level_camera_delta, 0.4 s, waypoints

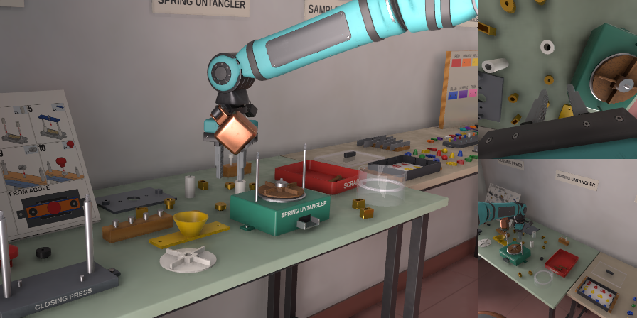R -13 307 1181, 0 100 0, 95 0 -31, 38. Camera 396, 0 23 97, 100 -2 0

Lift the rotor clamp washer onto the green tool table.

R603468456500474500500
